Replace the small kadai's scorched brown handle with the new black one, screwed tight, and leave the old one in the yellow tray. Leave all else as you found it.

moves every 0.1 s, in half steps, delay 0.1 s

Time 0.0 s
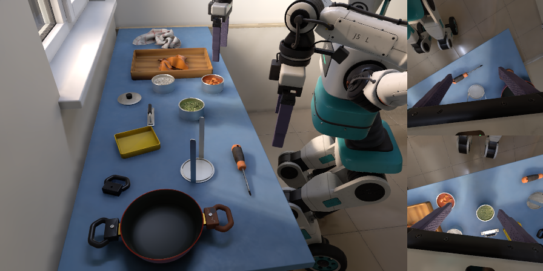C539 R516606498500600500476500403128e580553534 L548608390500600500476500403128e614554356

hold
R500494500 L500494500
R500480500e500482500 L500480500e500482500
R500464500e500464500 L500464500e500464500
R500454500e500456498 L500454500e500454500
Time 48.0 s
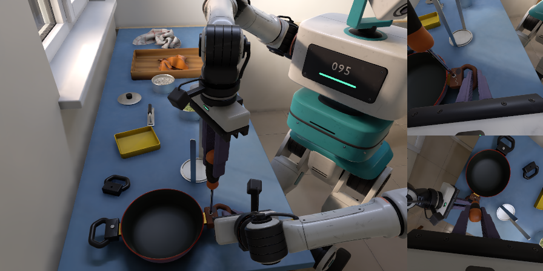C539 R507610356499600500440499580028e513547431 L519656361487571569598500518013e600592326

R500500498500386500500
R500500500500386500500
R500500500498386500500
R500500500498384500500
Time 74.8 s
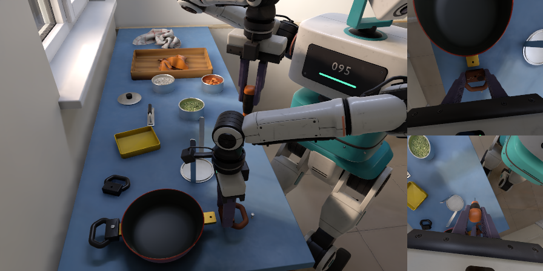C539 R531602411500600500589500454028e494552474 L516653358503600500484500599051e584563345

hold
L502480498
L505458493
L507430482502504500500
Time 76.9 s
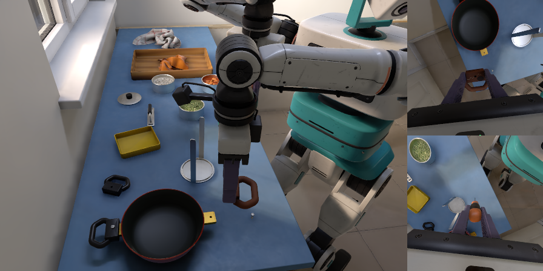C539 R530602415500600500587500450028e495552479 L513611344503600500507499600051e586550346

B500500450
L498500502 B500500443
B500500437
R500498502 B500500432
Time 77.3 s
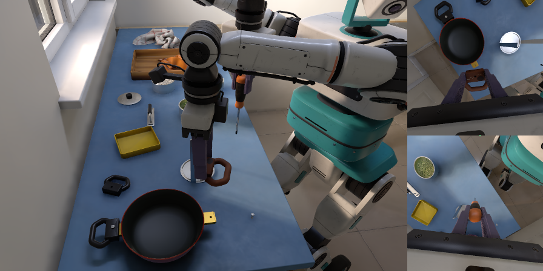C539 R527602428500600500578500438028e502552497 L500611361503600500522499598051e572550352

B500500428
B500500424
B500500421
R500500502 B500500419
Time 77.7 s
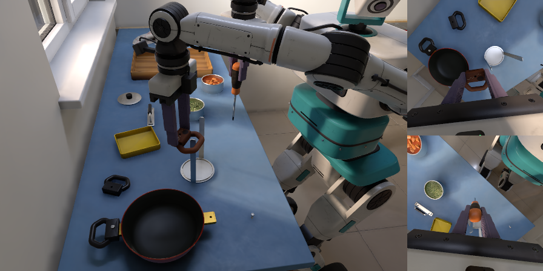C539 R527602447500600500563500422028e517552520 L485611388503600499542499591051e554550363

B500500418
B500500419
B500500420
B500500422
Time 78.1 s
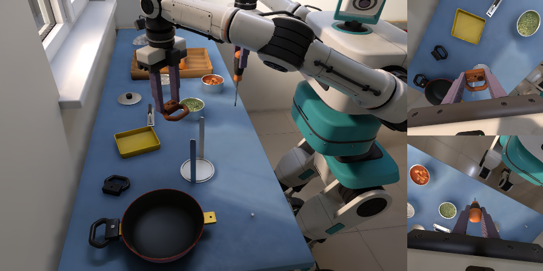C539 R531602469500600500542500409028e540552542 L476611421503600498563500577051e536550381

B500500425
B500500429
B500500434
B500500440
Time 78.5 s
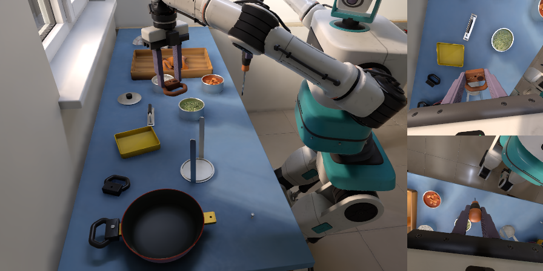C539 R540602487500600500520500402028e565552556 L475611453502600498579500561051e525550400

B500500447
R498500498 B500500454
B500500461
B500500469
